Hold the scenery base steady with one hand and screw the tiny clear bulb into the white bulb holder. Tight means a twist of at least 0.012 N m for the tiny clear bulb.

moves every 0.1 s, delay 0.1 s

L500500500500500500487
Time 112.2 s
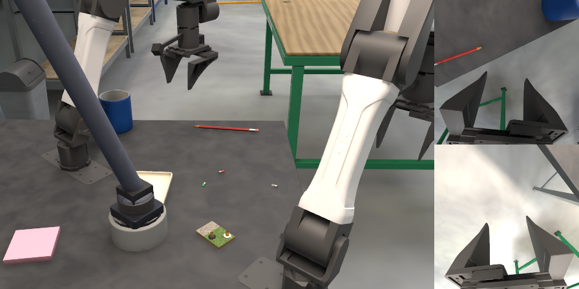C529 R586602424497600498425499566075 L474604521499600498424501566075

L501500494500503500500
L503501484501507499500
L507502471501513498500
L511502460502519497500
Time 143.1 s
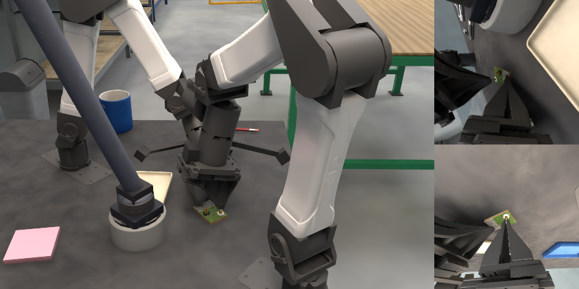C529 R497621409471596500511504401003 L491625416527556421482583553000

R501502499498554501500
R502502499498553501500
R502502499498554501500
R502502498498555501500
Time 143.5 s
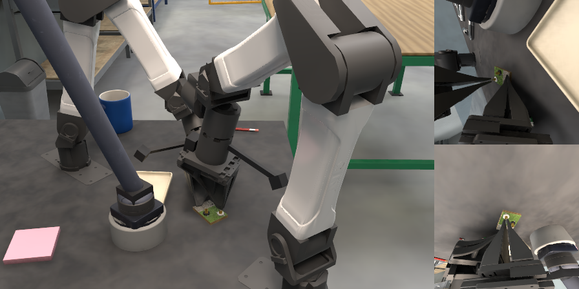C529 R496621410476595519440500420004 L491625416527556421482583553000

R502502498498554501500
R502502498498554501500
R502502498497554501500
R502502497497553501500
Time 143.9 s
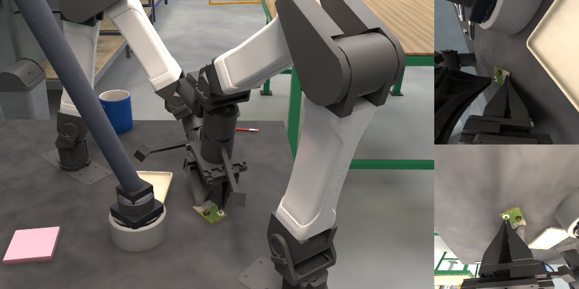C529 R497621410492595530401497483004 L491625416527556421482583553000

R502502497497552501500
R501502497497547501500
R501502497497538500500
R501502497498523500500
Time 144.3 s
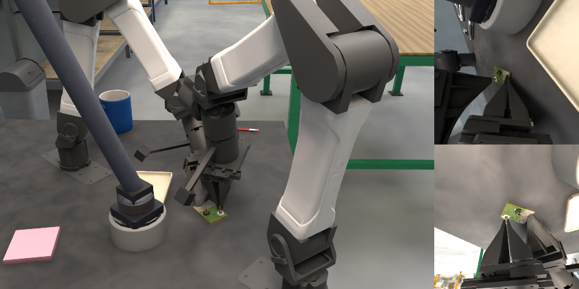C529 R497621410509596527413494549004 L491625416527556421482583553000

hold
hold
R500502496498486499512
R501502497499472498500
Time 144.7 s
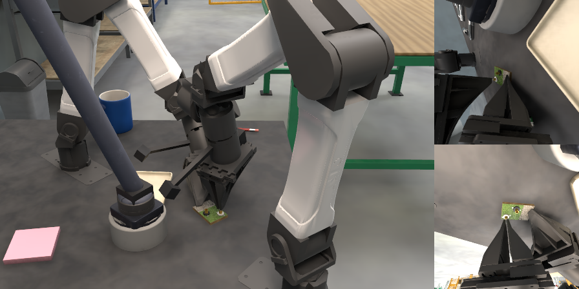C529 R497621410512596525420494559004 L491625416527556421482583553000

R501501497500458498500
R500500498501451499500
R499499499502447499500
R500500500502446499500
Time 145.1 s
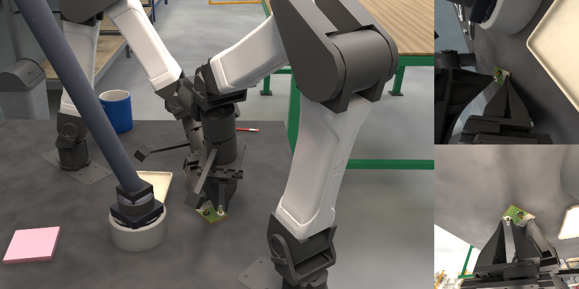C529 R497621409498596529400497504016 L491625416527556421482583553000

R500500500502446499500
R500500499502445499500
R500500499502446498500
R500499500501447498500
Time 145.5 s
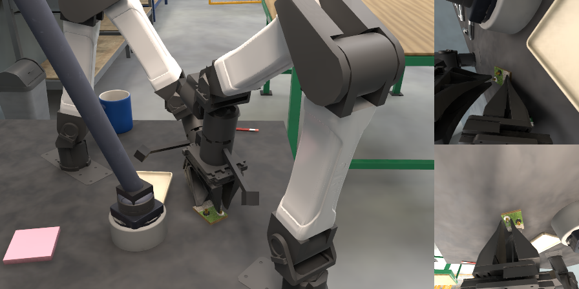C529 R497621409480595523425500434016 L491625416527556421482583553000

R500499500501447498500
R500499500501446499500
R500500500501446499500
R499499500502446498500
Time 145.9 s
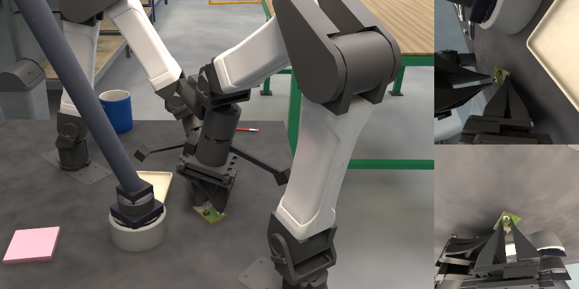C529 R497621409471596506490503401016 L491625416527556421482583553000

R499499500502446498500
R500499500501448498500
R499500500501453499500
R500499501501462499500
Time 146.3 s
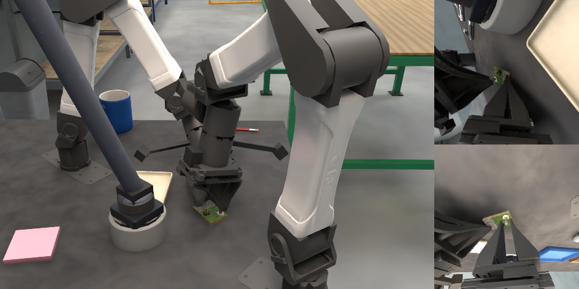C529 R497621409477596488559504420016 L491625416527556421482583553000

R499499501501478500500
R500499501500491500500
hold
R500500501
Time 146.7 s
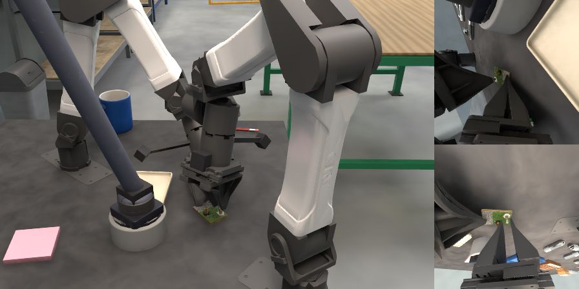C529 R497621409481596482579505439016 L491625416527556421482583553000

R500500501500503500490
R501500501500514500500
R500500501499527500500
R501500501499541501500
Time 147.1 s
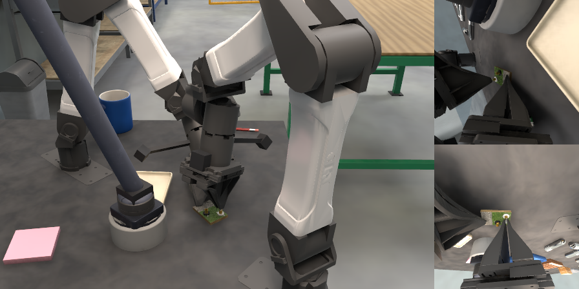C529 R497621409478596484571504430004 L491625416527556421482583553000

R501500501499549501500
R501501501499552501500
R501501500499554501500
R502502500499555501500
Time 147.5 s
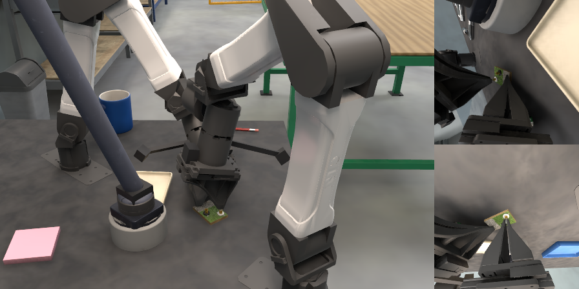C529 R497621409471596500512503401004 L491625416527556421482583553000

R502502500498554501500
R502502499498554501500
R502502499498554501500
R503503498498554501500
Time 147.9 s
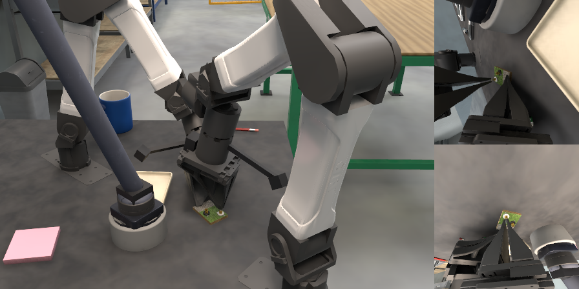C529 R496621410475595519440500420004 L491625416527556421482583553000

R503503498497554501500
R503503497497554501500
R503503497497554500500
R502503497497554500500
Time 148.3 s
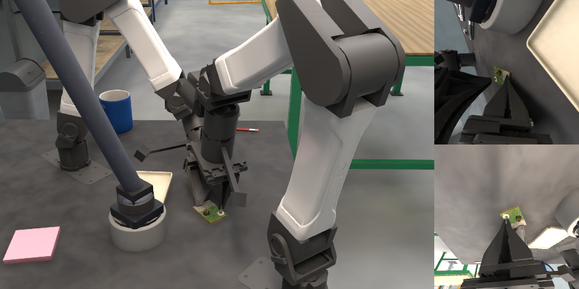C529 R497621410491595530402496483004 L491625416527556421482583553000

R502503497496552501500
R501503497497547501500
R500502496497538500500
R500502496497523500500
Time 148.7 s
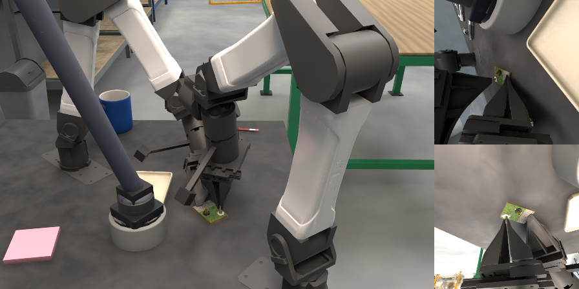C529 R497621410509596527413494549004 L491625416527556421482583553000

hold
hold
R500502497499486499512
R500502497499472499500
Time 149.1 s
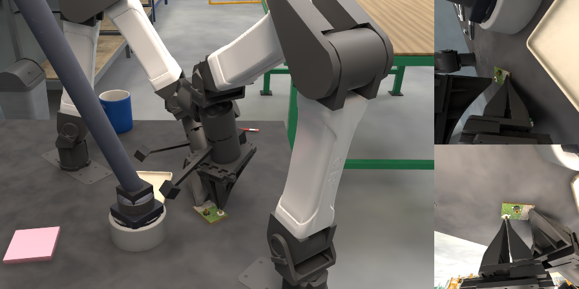C529 R497621410512596525420495559004 L491625416527556421482583553000

R500502496500458498500
R499501497501450498500
R500500499502447499500
R499500500501446499500
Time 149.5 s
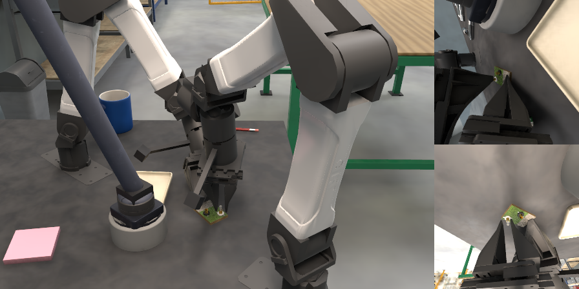C529 R497622409499596529400497504016 L491625416527556421482583553000

R499500499501446499500
R500499500502445499500
R500499499502446499500
R500499499502445499500
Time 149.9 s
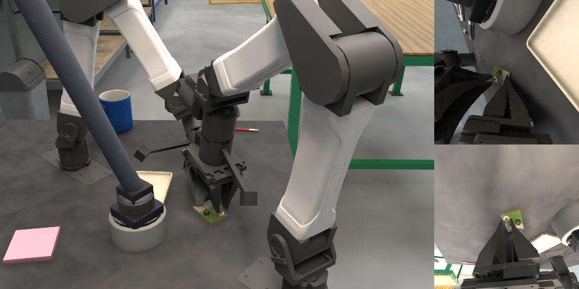C529 R497621410480595523425500434016 L491625416527556421482583553000

R500499499501447498500
R500499500501447498500
R500499501502446498500
R500500501502446499500
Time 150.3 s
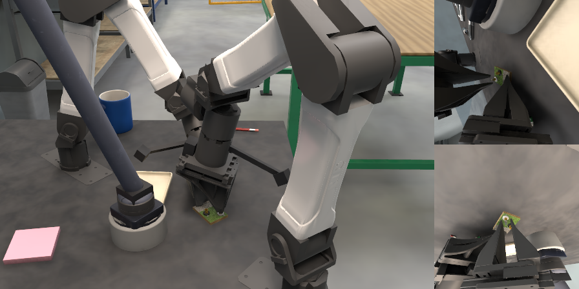C529 R497621409472596506490503401016 L491625416527556421482583553000

R500500501501446499500
R499500500501448498500
R499500500501454498500
R500500501501463499500
